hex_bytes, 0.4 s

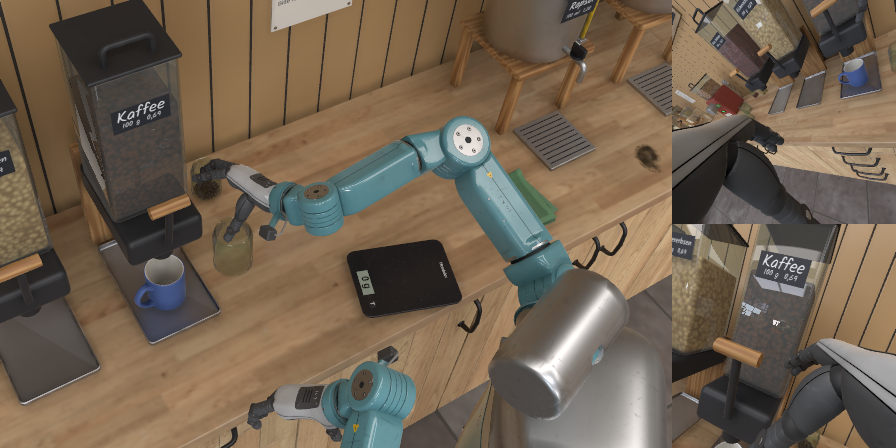R -106 1199 946, -61 79 3, -49 -41 77, 96, tips 15 -12 123, 21 106 124, 4 106 125. L 50 1204 544, 0 100 0, 98 0 -22, 96, tips 15 12 123, 21 -106 124, 4 -106 125. Camera 1541, 7 79 61, 100 -9 0

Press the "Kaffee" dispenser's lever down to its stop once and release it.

98A7FF8DE800800800000800800800800800800800800800800800800800800800000800800800800800800800800800
